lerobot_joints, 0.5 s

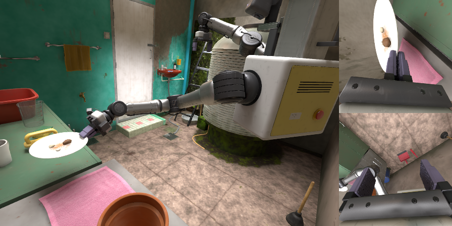R joints 123 -20 -119 14 -44 111 -145, 593 72 520, 0 0 -100, 0 -100 0, 94. L joints 64 6 95 103 90 33 120, 207 749 153, -50 74 -44, 26 -36 -90, 3. Torso joints 378. Base. Camera -454 614 497, 89 -30 -35, -29 -95 7
{"right_j1.pos": 122.5, "right_j2.pos": -20.4, "right_j3.pos": -119.3, "right_j4.pos": 13.7, "right_j5.pos": -43.5, "right_j6.pos": 110.7, "right_j7.pos": -145.4, "right_grip.pos": 100, "left_j1.pos": 63.8, "left_j2.pos": 5.8, "left_j3.pos": 94.6, "left_j4.pos": 102.5, "left_j5.pos": 89.7, "left_j6.pos": 33.5, "left_j7.pos": 119.9, "left_grip.pos": 3, "t1.pos": 378.0, "forward.pos": 0.0, "left.pos": 0.0, "turn_left.pos": 0.0}

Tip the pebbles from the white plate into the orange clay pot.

{"right_j1.pos": 121.8, "right_j2.pos": -21.7, "right_j3.pos": -119.7, "right_j4.pos": 10.3, "right_j5.pos": -43.8, "right_j6.pos": 111.9, "right_j7.pos": -146.7, "right_grip.pos": 100, "left_j1.pos": 64.3, "left_j2.pos": 1.5, "left_j3.pos": 93.5, "left_j4.pos": 114.6, "left_j5.pos": 75.3, "left_j6.pos": 44.0, "left_j7.pos": 134.8, "left_grip.pos": 0, "t1.pos": 377.1, "forward.pos": -0.1, "left.pos": 0.2, "turn_left.pos": 0.0}
